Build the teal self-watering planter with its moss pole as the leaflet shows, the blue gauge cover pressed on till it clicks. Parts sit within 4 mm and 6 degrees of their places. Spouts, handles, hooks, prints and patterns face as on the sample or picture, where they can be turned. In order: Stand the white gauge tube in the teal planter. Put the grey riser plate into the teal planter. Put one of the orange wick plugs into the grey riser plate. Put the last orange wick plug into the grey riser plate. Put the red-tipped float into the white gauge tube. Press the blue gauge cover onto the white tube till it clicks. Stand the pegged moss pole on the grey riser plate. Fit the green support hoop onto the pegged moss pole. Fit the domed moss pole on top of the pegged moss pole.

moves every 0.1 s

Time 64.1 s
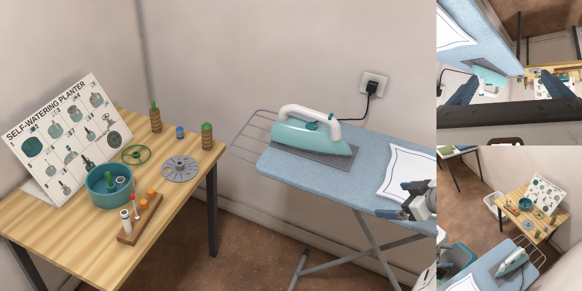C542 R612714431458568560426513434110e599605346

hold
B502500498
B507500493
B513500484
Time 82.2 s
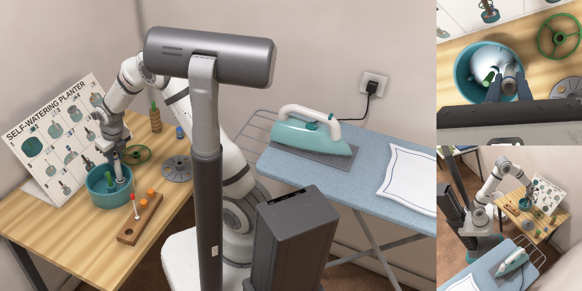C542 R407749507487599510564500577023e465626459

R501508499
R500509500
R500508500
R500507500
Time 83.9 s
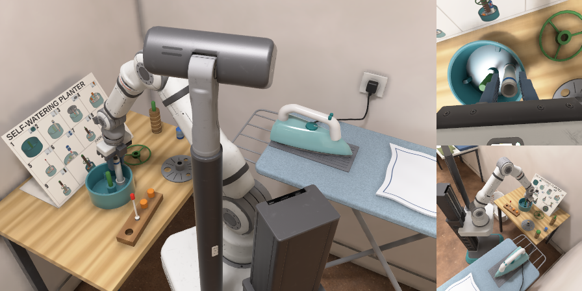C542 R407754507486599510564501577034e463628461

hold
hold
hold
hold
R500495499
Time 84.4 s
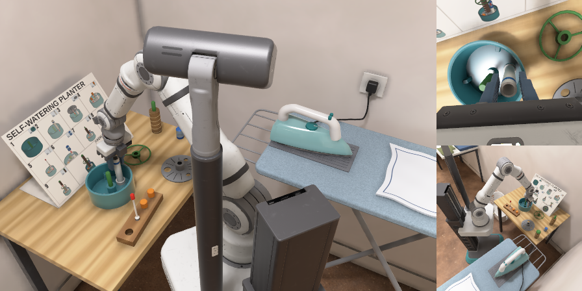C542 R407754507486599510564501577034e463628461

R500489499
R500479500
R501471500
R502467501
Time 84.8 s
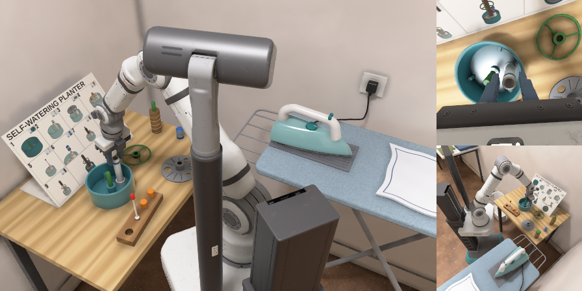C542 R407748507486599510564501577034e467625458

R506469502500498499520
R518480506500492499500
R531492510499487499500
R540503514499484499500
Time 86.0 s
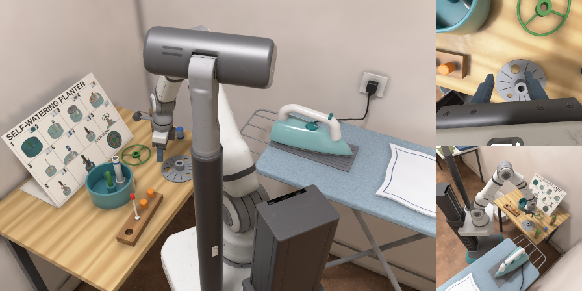C542 R446754520488599501509500600054e483624471

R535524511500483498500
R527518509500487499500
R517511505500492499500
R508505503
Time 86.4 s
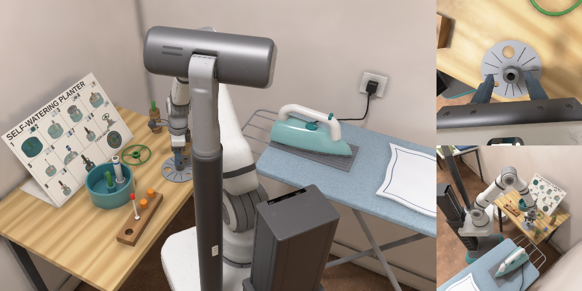C542 R459763524490600498487500599054e486628478

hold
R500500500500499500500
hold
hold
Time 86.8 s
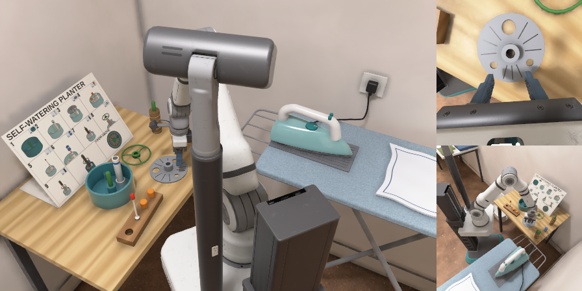C542 R460764524491600498485501599054e486628479

R491500500
R482500500
R476500499501500499500
R477500500
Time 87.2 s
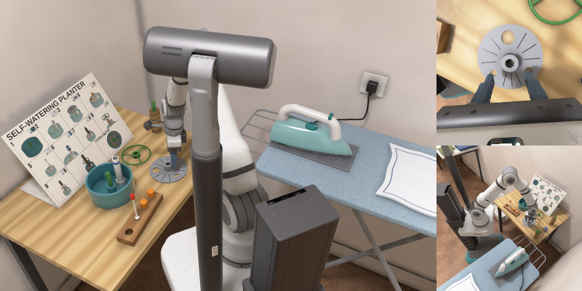C542 R455764524491600498485501599054e483629478

R485499500
hold
hold
R500500499
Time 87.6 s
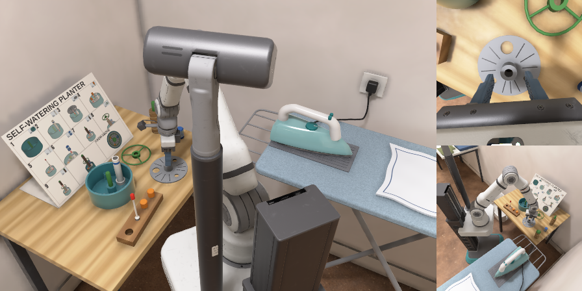C542 R450764524492600499485500599054e481630478

hold
hold
R501504500
R500509500
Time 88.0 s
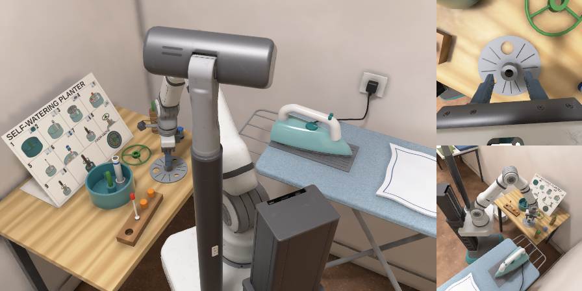C542 R450764524491600499485500599054e481630478

R500516500500499500500
R499520500
R500519500
R500514500
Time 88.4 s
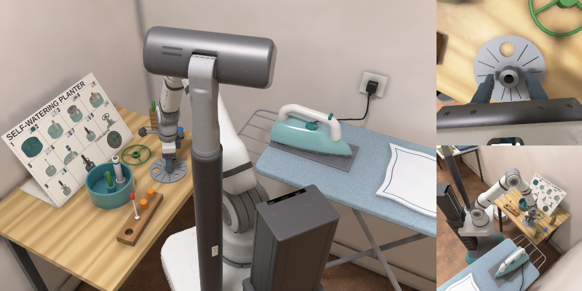C542 R450771524492600499484500599054e478634482

R500507500
hold
hold
hold
R501500499500500500460
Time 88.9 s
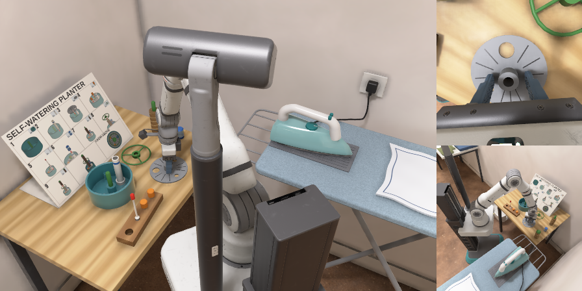C542 R450774524492600499485500599054e478636483

R501500499500500500460
R500499500500500500460
R500499500500500501460
R500500500500500500464
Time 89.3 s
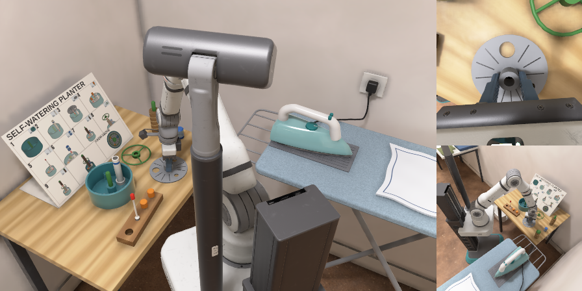C542 R450773524491600499484500599034e478635483

hold
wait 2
R500500500
hold
hold
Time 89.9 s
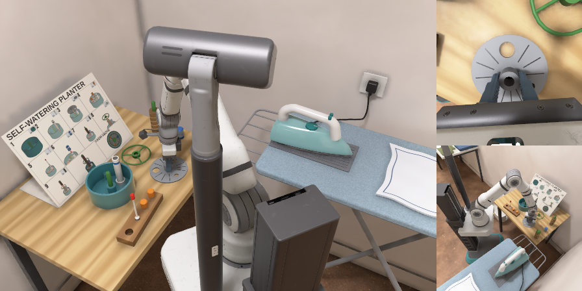C542 R450773524491600499485500599033e478635483

R500494500
R500487500
R499479499500502500500
R498476496500505500500
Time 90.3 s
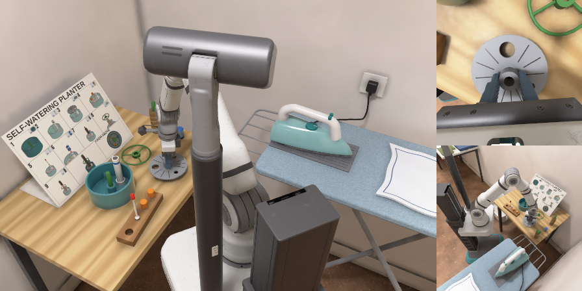C542 R450769524492600499485500599033e479633480

R495478493500511500500
R494483490500516500500
R493486489500519500500
R493487489500519500500
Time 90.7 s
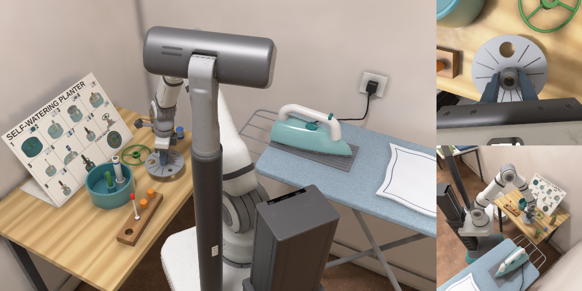C542 R447761520491600501509500600033e480627474

R492487488500520500500
R493488488499520500500
R492487488499520500500
R493487489500520500500
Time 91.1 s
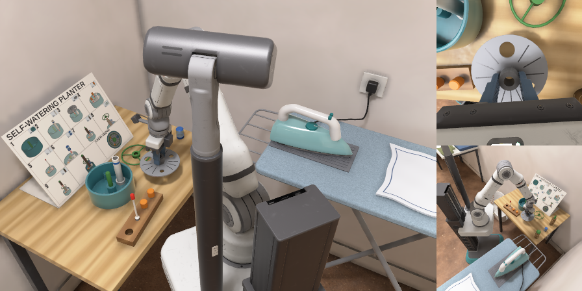C542 R444756516491600503533500594033e480623468

R493487488500520499500
R493488488500519499500
R492488488500519500500
R492488488500520500500
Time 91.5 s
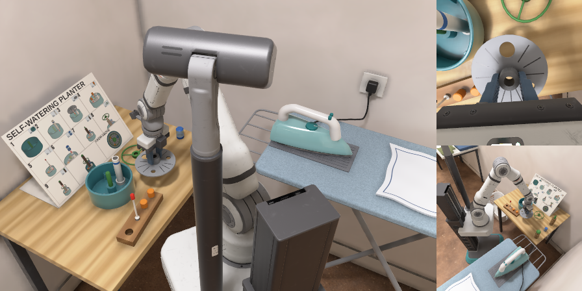C542 R441751510493600505561500580033e480620462

R493488488500520500500
R493488488500520500500
R492489487500520500500
R492490487500520500500
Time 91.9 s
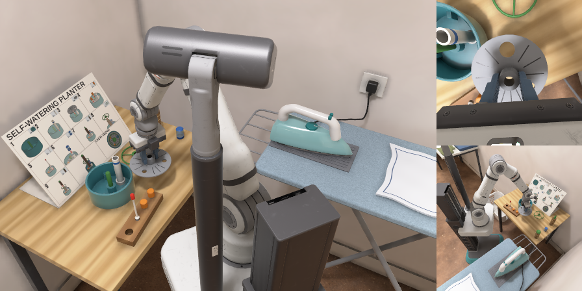C542 R437746505494600507581500559033e480617457

R492491487500520499500
R492491487500520499500
R491490486500520500500
R491491486500520500500
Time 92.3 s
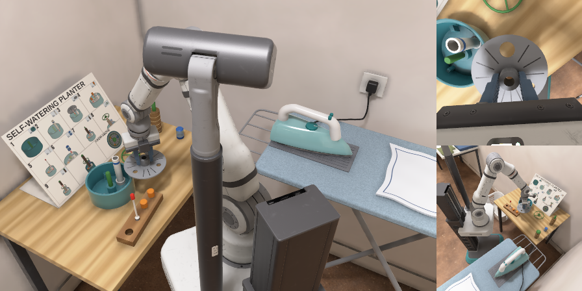C542 R434743501497600508593500537033e480616452

R492492485500520500500
R491493486500520500500
R491493485500520500500
R491494485500520500500
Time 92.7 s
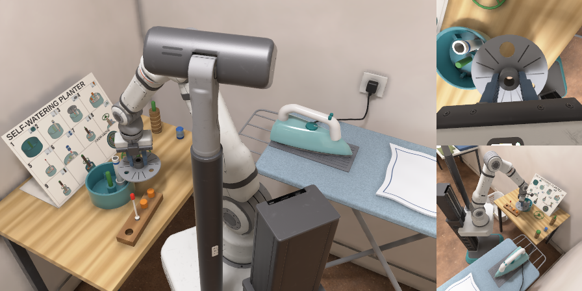C542 R430740494499600509600500506033e480614448

R491494485500520500500
R491494485500519500500
R491494484500519499500
R491495484500520499500
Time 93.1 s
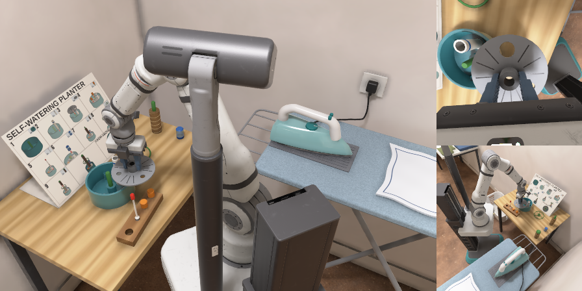C542 R426738487502600508598500479033e479614444

R491495484500520500500
R491495485501519500500
R492495487500517500500
R494496490500513500500
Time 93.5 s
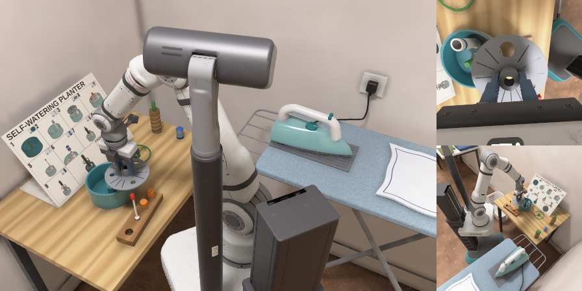C542 R423736482504600508589500454033e477613441

R497498494500507500500
R499499498500503500500
hold
hold
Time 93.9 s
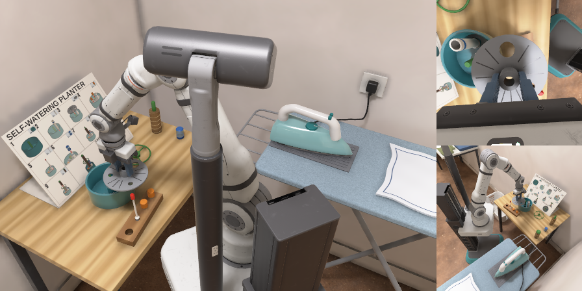C542 R422736481504600508587500450033e477613441

R497500502501500499500
R492502506503500499500
R484505512506500497500
R477507516508501496500
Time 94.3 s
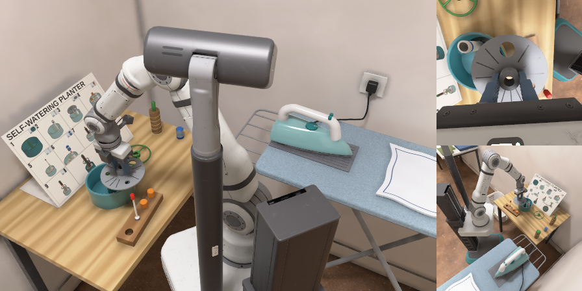C542 R418737484507599513587500450033e474615442

R472508519509501496500
R470508521510501496500
R471508521510501496500
R474507519509501496500
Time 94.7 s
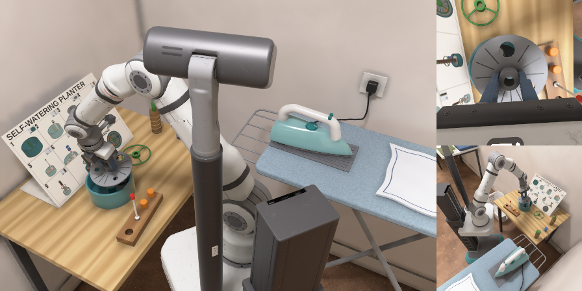C542 R406740492514596525586501449033e462622445

R481505514507500497500
R488503509504500498500
R494504504
R498505501
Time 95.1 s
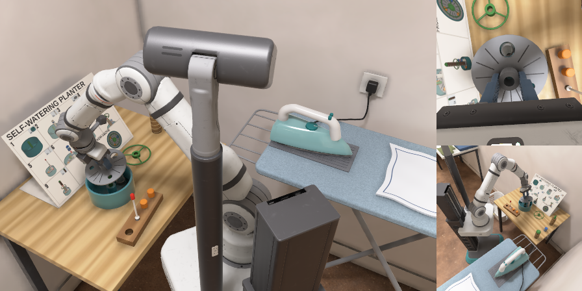C542 R402742496517594530586501448033e456627447

R500505500
R501503500
R501502500
R501501501
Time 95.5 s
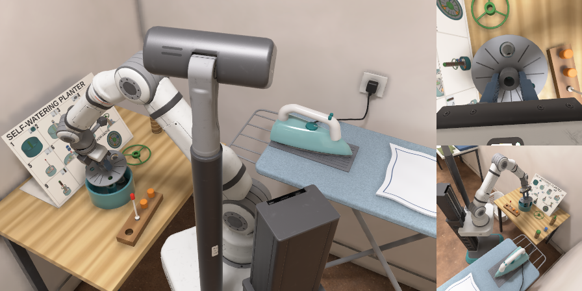C542 R402744496516594530586501448033e455628447

R501500502
R502500503
R502499502497500502500
R501498501493500504500
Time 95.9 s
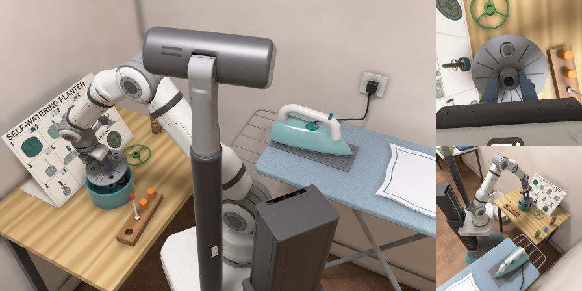C542 R402744497516595529586501449033e455628448

R500497500490500506500
R500497500488500507500
R499497499488500507500
R499497499490500506500
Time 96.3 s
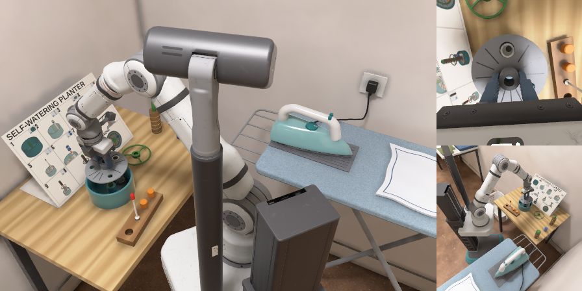C542 R402743497506599512586501448033e459626451

R499498499494500504500
R500499500
R500500500499500500500
hold
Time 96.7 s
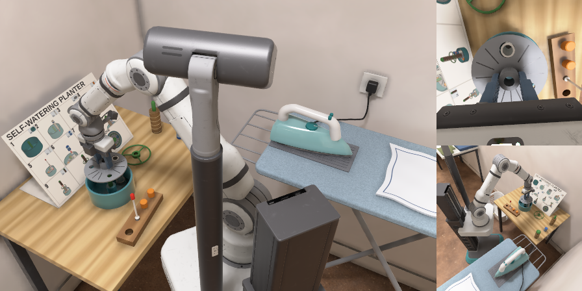C542 R402743497504600508586501448033e461626453

hold
R501507500
R501515500500499500500
R501518500
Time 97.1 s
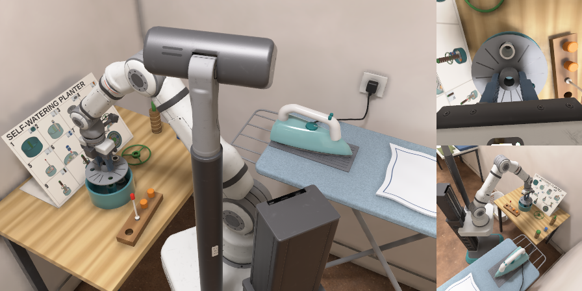C542 R402746497504600508586501449033e459627454

R500516500500499500500
R500519499
R500526500
R500530500
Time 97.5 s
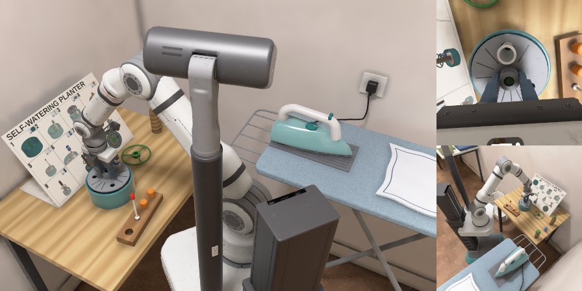C542 R402754497504600508586501449033e456631456

R500528501
R500521501
R500514501
R500506501
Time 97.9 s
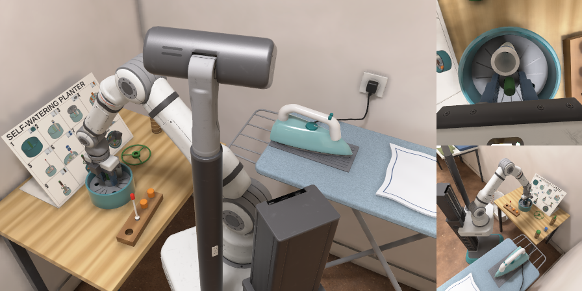C542 R402764497504600508586501449033e452636459

R500502501
hold
hold
R500499501500500500510
hold
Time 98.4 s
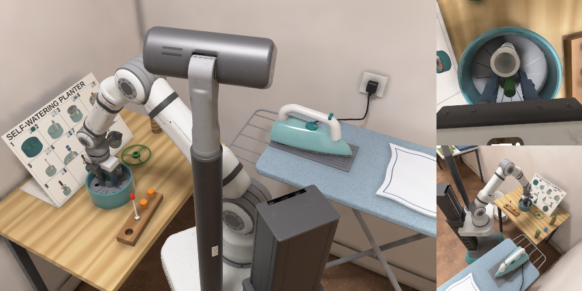C542 R402764497503600508586501449040e451636459

hold
hold
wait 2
R500495499
R500489499
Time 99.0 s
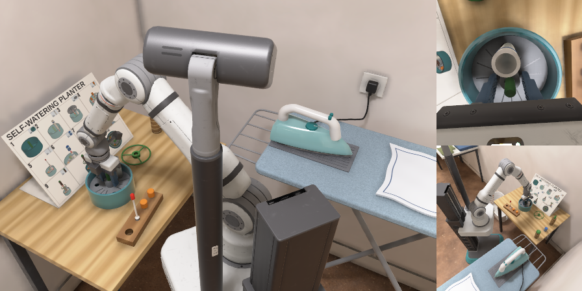C542 R402764497504600508586501449043e452636459

R500480500
R501473500500499500500
R504470499500497500500
R507471497500494500497
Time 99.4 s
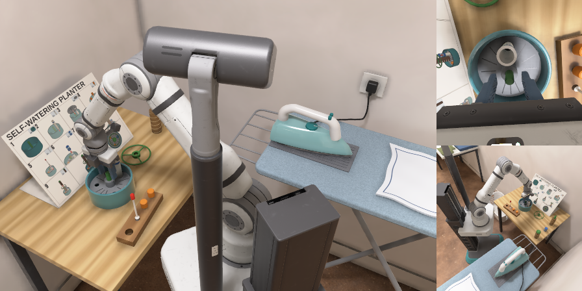C542 R402755497503600508587501450043e456630456

R513476496500490500500
R517481495500486500500
R521488494500483500500
R523493493500482499500
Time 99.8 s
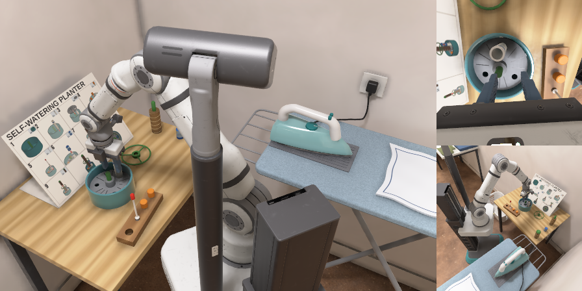C542 R409746495501600509595502468040e464623452

R524498493500481499500
R524502493500481500500
R524507492499481500500
R523511492499481500500
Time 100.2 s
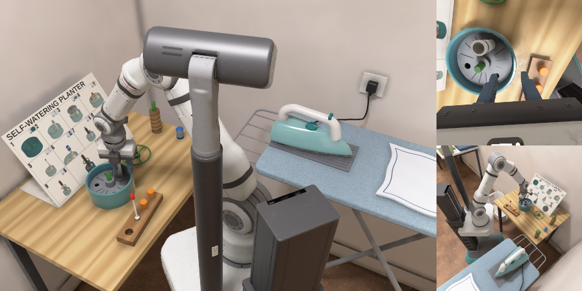C542 R419746491500600509600501494040e470619450

R523512493500481500500
R524512493500481500500
R524512492500481499500
R523512492500481499500
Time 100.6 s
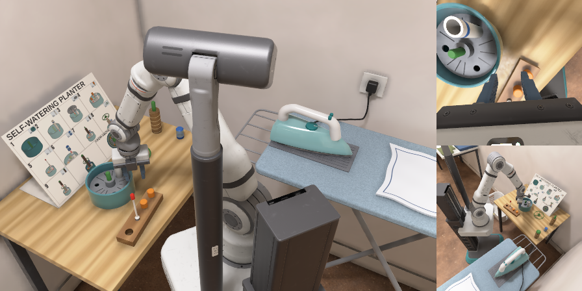C542 R428752488498600509598500521040e473618450

R523512492500482500500
R522511493499483500500
R518509495499486500500
R512506496500490500500
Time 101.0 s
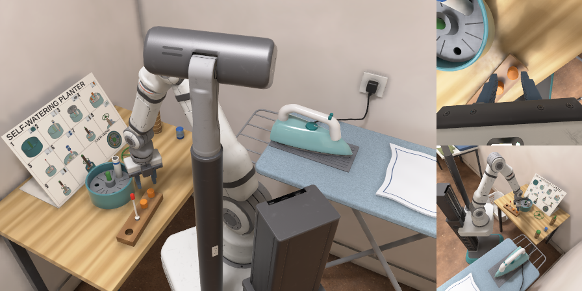C542 R437756486496600508590500544040e475617451

R506503498
R502501499
hold
hold
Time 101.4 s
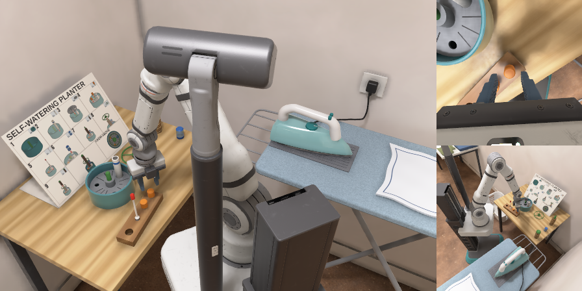C542 R438757485495600508588500548040e475617451

R500504500
R500509500
R500516500
R501519500500499499500
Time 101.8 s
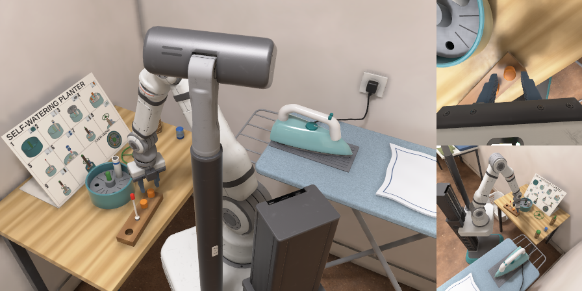C542 R438760485495600508588500547040e473619453

R501518500
R500513500
R500506500
hold
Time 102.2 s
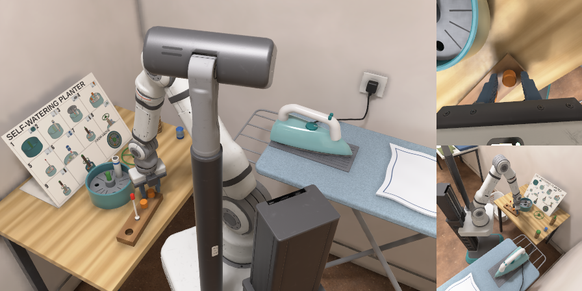C542 R438766485496600508588500548040e469623456

R500500500
hold
R500500500500500500460
hold
hold
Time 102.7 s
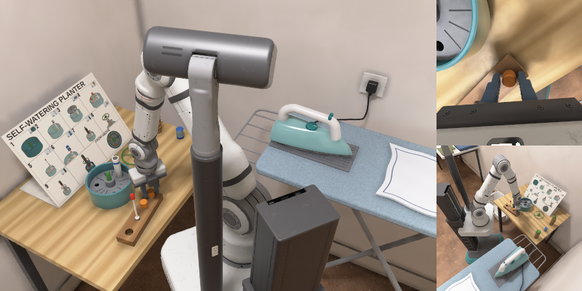C542 R438766485496600508588500548031e469623457

hold
hold
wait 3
R500496500
R500490500
